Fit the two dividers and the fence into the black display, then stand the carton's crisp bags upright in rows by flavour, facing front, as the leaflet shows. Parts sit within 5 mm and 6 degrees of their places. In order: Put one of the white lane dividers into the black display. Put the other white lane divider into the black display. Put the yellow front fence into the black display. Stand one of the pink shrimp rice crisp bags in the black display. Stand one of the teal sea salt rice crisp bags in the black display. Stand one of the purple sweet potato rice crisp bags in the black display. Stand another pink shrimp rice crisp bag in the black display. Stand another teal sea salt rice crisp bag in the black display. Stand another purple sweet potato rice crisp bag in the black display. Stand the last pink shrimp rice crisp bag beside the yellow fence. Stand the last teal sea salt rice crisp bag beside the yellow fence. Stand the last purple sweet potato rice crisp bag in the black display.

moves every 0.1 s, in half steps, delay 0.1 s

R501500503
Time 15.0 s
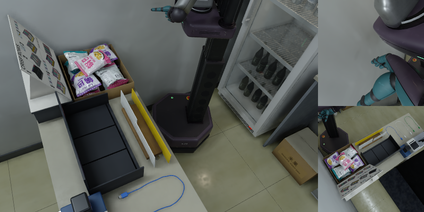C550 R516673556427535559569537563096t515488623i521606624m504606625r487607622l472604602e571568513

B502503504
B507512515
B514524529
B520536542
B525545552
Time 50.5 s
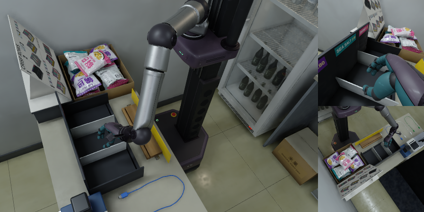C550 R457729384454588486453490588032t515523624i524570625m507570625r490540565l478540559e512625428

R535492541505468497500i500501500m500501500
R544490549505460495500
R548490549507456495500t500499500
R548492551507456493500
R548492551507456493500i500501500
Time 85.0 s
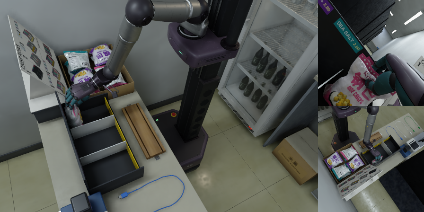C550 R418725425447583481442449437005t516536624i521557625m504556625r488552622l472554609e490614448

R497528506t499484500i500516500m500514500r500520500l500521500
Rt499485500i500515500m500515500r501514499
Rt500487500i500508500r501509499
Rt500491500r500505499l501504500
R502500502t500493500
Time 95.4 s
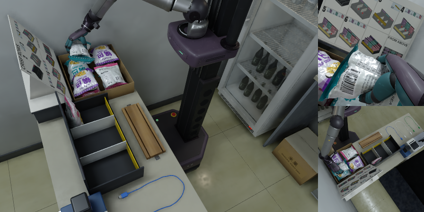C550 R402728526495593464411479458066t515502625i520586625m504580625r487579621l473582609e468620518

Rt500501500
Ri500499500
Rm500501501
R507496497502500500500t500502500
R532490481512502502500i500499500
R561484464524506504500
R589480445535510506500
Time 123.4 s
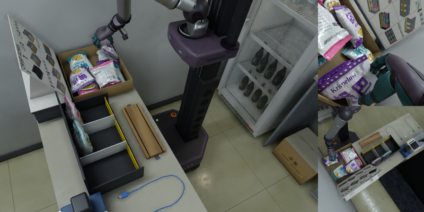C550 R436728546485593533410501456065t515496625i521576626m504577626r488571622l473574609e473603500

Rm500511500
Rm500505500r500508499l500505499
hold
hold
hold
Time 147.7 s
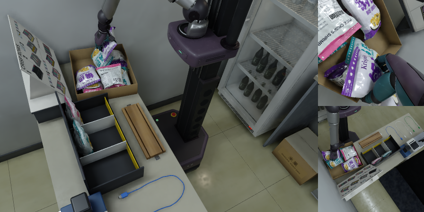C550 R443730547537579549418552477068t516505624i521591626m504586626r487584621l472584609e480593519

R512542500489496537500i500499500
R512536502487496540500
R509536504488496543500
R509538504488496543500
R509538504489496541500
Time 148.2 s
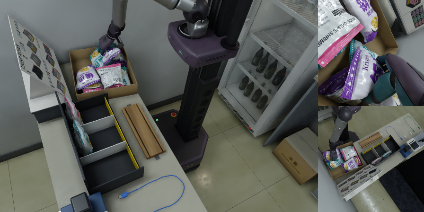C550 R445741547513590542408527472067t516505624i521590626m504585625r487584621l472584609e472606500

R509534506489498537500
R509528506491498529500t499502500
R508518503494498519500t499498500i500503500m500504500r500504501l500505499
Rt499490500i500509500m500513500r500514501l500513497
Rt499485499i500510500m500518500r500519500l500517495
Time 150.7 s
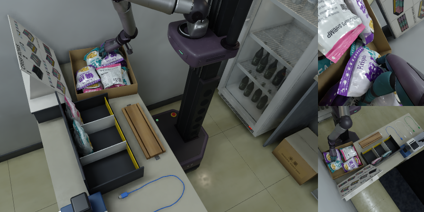C550 R445748547489593536405500469096t514490623i521601626m504605625r487605622l473600604e467621502

Rt501498499i500503499
Rt501497499
hold
R502498500
R502486500
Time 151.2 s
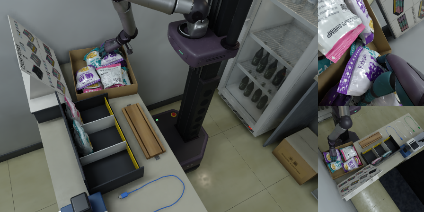C550 R445748547489593536405500469096t515485620i521606624m504605625r487605622l473600604e467621502

R502468500
R502458500i500499500
R502456500
R502468500t499501500i500499500
hold
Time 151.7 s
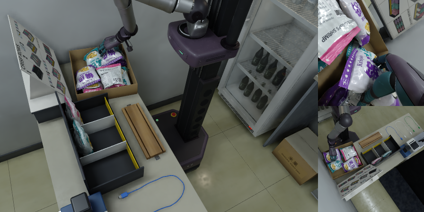C550 R445742547488593535405500469096t516485620i521605624m504605625r487605622l473601604e468615501

hold
hold
hold
hold
Rt499500500
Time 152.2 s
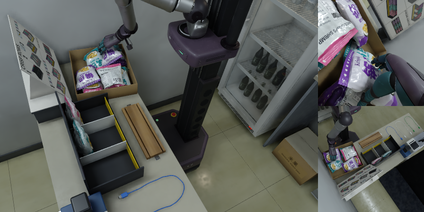C550 R445740547488593536405500469096t515486620i521605624m504605625r487605622l473601604e469613501

hold
hold
hold
hold
hold
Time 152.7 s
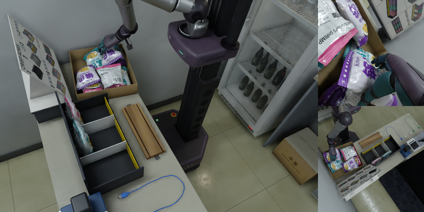C550 R445740547489593536405500469096t515486620i521605624m504605625r487605622l473601604e469613501

R502496500t500494496i500510495m500510496r500511495l499509494
R500492500500500498500t500486495i500517490m500513493r500518490l499514490
R492476497504500491500t501485493i500514491m500513492
R483460491506500481500t500490495i500509494m500510494r500508494
R476446487509500473500t499496498i500503498
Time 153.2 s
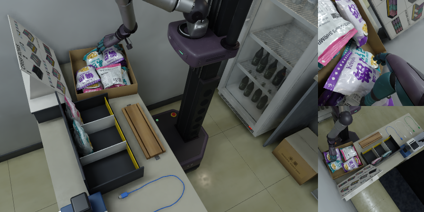C550 R445739547490593536405502469096t515475616i521618616m504616619r487620614l473611598e470611501

R474442487509500471500t500500499l500504497
R477446490509500473500t500501500
R483456493508500479500l499504496
R491470496506500487500l499503497
hold
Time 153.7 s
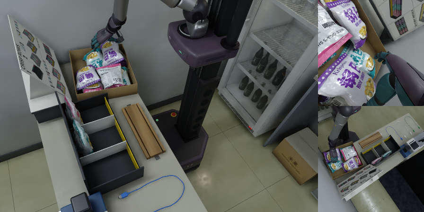C550 R440728545508591541407522469096t515472614i521621614m504622616r487622612l472616593e477596499

R500494500
hold
hold
R506516499509504494500t500502500i500498501m500499500r500498501l500498502
R508534499519508485500t500506503i500496502m500497501r500496503l500497503
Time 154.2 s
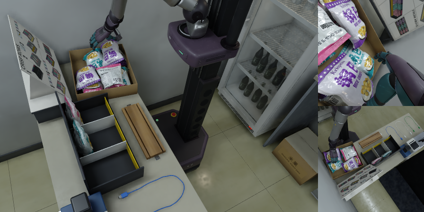C550 R440726545510590543408525470096t515472614i521621614m504622616r487622612l471618591e478593500

R511548496526510480500t500504502i500498501m501498501
R511550496528510479500t500503502i500498501r500497503l500497503
R516550501526508482500t500499500i500497502m500496503
R519550506521506486500t500500501i500501500m500501500
R521550510t500502501i500499501m500499501
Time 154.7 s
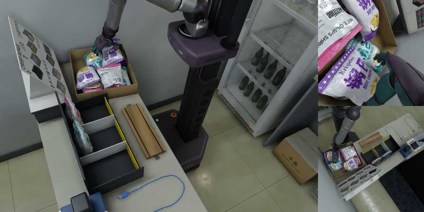C550 R443736545526578557411542482096t515477617i521617617m504618618r487617616l472614595e474604487

R522546512505502495500t500501500i500499501m500498501
R522542512t500502500m500497501
R520534512t500499499m500498501
R515524507t500501501r500495503l500496503
Rt500505502i500497501m500499500
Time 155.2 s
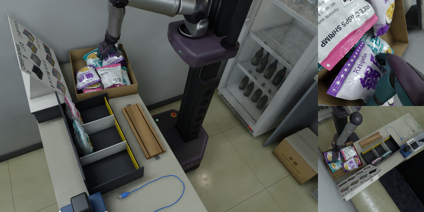C550 R447745548529575559412546485096t515478617i521616618m504617619r487617616l472614595e471616482

Rt500500501i500499500m500501500l500496503
Rt500504501i500497501m500499500r500498501
Rt500506502i500497502m500498501
Rm500498501
Ri500497502r500499501l500499501
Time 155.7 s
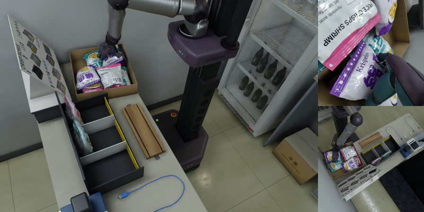C550 R447746548529575559412546485096t515484620i521613619m504615619r487612619l472609599e471618481

R502500502t500504501i500497501m500498501r500498501l500498501
R504502503i500497501m500498501
Ri500497501m500498501r500498501l500498501
Rt500501501r500498501
R504502501t500501501i500498501m500499501
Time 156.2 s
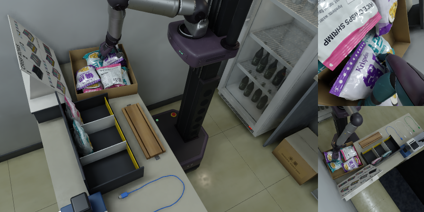C550 R448747548529575559412546485096t515489621i521610621m504613621r487610620l472607600e471619481

Ri500498501
Rt500502501i500497502m500499501r500499501l500499501
Rt500502501m500498501r500498501
Rt500503501i500497502l500498502
Ri500496501m500498501r500497501
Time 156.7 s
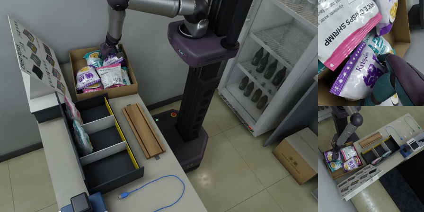C550 R448747548529575559412546485096t515490622i521609622m504611622r487608621l472606601e471619481

Rt501503501i500496501m500498501l500498501
Rt500503501i500496501m500498501r500497500
hold
R503500505
hold
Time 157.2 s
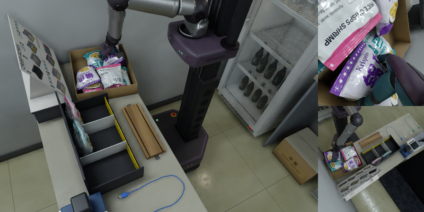C550 R448747548529575559412546485096t515493623i521606623m504608623r487605621l473601604e471619481

hold
hold
Rt500508503i500491504m500493503r500493500l500497501
hold
Rm500493502
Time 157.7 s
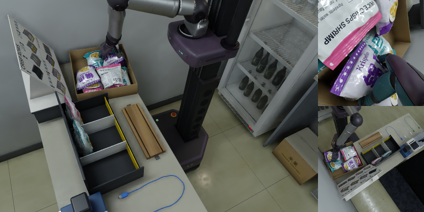C550 R448747548529575559412546485095t515495625i521604624m504605625r487602621l473598605e471619481

Rt500508501i500491501m500494500r500495500l499499501
Ri500493501
hold
Rt500505500i500495500m500498500r500496501l500499500
Rm500497500l500498501
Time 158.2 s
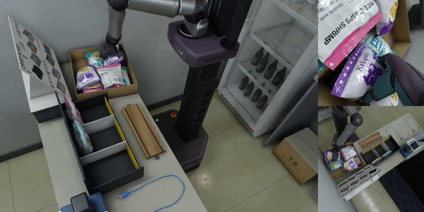C550 R448747548529575559412546485081t515502626i520598626m504599625r487597621l472596607e471619481

hold
Rt500505500i500495501m500497500r500496500l500498501
Ri500495501m500497500r500496500l501497501
hold
Rt500504500i500495500m500497500r500497500
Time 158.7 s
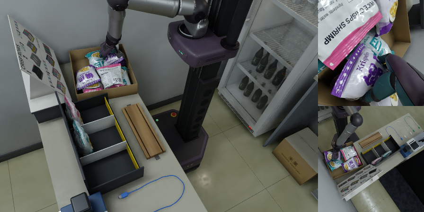C550 R448747548529575559412546485075t516505626i520595626m504595625r487593622l472593608e471619481

Rt499504500i500495500r500497500l500498501
Rt499504500i500495500r500497500
Rt499505500i500494500m500497500r500496500l500497501
Rt500505500m500497500
Rt500505500m500497500r500496500l500498501
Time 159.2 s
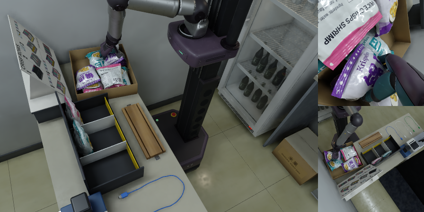C550 R448747548529575559412546485070t515507625i520591625m504593625r487591621l472591608e471619481

Rt500506499i500495500m500497500r500496500l500497501
Ri500494500m500497500r500496500
Rm500496500r500495500l500496500
Ri501494500m500495500r500494500l500495500
Rt499502500r500494500l500495500
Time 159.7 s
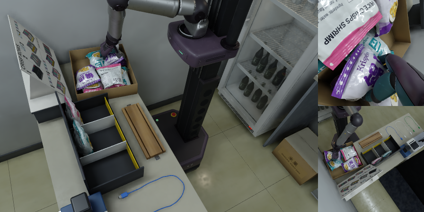C550 R448747548529575559412546485064t516510624i520589625m504589625r487587622l472588609e471619481

Rr500495500
Rt499501500r500495500l501497500
hold
Rt500501500i500497500r500497500
hold
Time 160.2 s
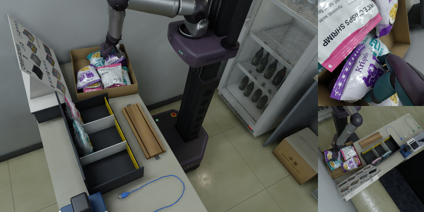C550 R448747548529575559412546485063t516508624i521586625m504586625r487582622l472584609e470619481

hold
Rt499502500
hold
hold
hold
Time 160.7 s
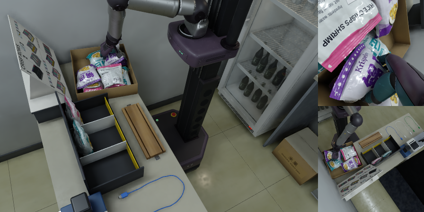C550 R448747548529575559412546485065t516506624i521586625m504586625r487582622l473583609e470619481

hold
hold
hold
hold
hold
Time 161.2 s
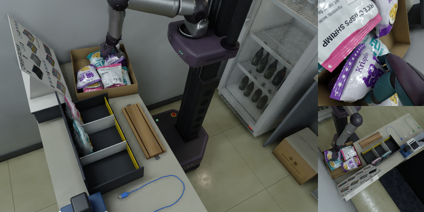C550 R448747548529575559412546485065t516506624i521586625m504586625r487582622l473583609e470619481

hold
hold
hold
hold
hold
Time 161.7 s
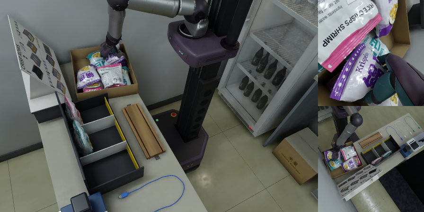C550 R448747548529575559412546485065t516506624i521586625m504586625r487582622l473583609e470619481

hold
hold
hold
hold
hold
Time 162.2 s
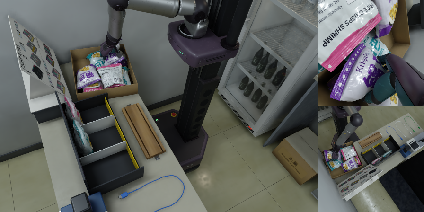C550 R448747548529575559412546485065t516506624i521586625m504586625r487582622l473583609e470619481

hold
hold
hold
R502498500
R500496500
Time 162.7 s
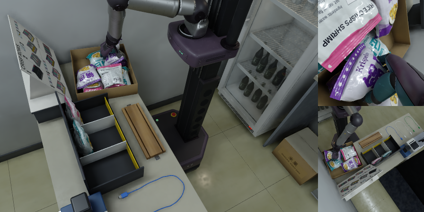C550 R448747548529575559412546485065t516506624i521586625m504586625r487582622l473583609e470619481

hold
R500496500
hold
hold
hold
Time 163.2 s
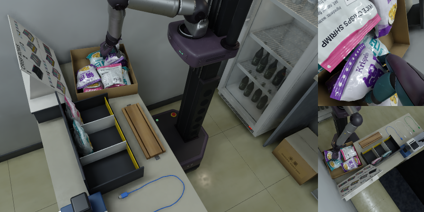C550 R448747548529575559412546485065t516506624i521586625m504586625r487582622l473583609e471618481

R502498500
hold
R500496498
hold
hold
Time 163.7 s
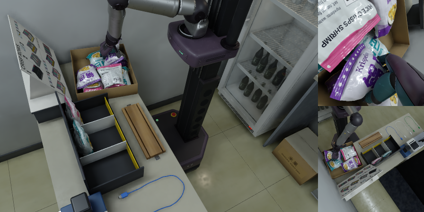C550 R447746548529575559412546485065t516506624i521586625m504586625r487582622l473583609e471618481

hold
hold
hold
hold
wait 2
R506474503
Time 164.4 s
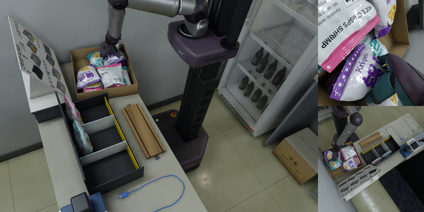C550 R447746548529575559412546485065t516506624i521586625m504586625r487582622l473583609e471618481

R509446506
R513420506
R515412507
R513424506
R509442506
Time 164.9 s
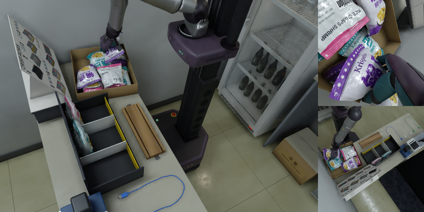C550 R449733549529575559412545485065t516506624i521586625m504586625r487582622l473583609e474606484

R506466503
hold
R504494501
hold
hold
